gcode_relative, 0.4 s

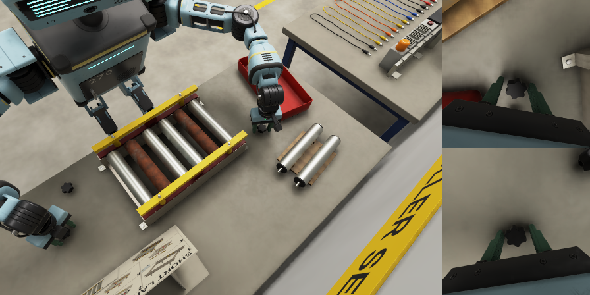R 471 -447 814, 0 -1 -100, -40 92 0, 52. L 607 334 816, 0 1 -100, -55 -83 -1, 52. Base. Camera 920 -201 1716, -35 34 -87, 66 75 3

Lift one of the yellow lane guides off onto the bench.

T1 G91 G1 X0.6 Y-0.8 Z10.3 A0.0 B0.0 C0.0 S52.4
T2 G91 G1 X0.4 Y0.0 Z23.9 A-0.1 B-0.1 C-0.1 S52.4
